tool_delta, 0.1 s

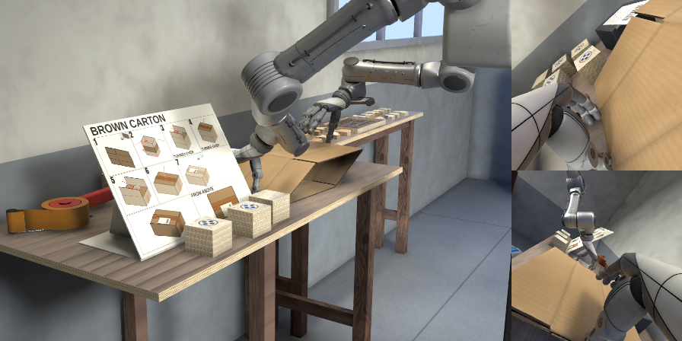R 199 367 1963, -32 90 -31, -63 -45 -63, 103, tips 9 -7 134, 25 112 135, 6 113 135, -11 113 131. L -36 469 1687, -2 100 -2, 86 1 -52, 55, tips 13 -15 134, 25 -86 136, 6 -86 135, -11 -86 131. Base. Camera 485, 0 24 97, 100 0 0

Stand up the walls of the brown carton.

R501519482507500500485t502515503i500500500m500500500r500500500 L521504498498513501499t500500500i502503500m500500500r500500500 B500500500
